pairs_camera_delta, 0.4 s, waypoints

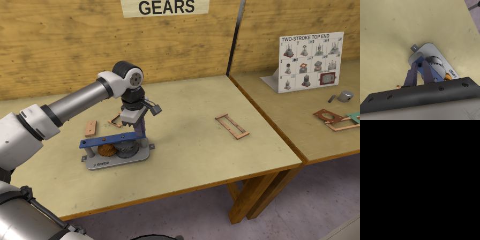R -144 40 616, 0 73 68, -28 66 -70, 15. Base. Camera 554, 0 -73 -68

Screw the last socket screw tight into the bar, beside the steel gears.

position x=+0 y=+0 z=+0 rotation rx=+0.0 ry=-38.3 rz=-36.4 | base forward=+0 left=+0 turn_left=+0.0
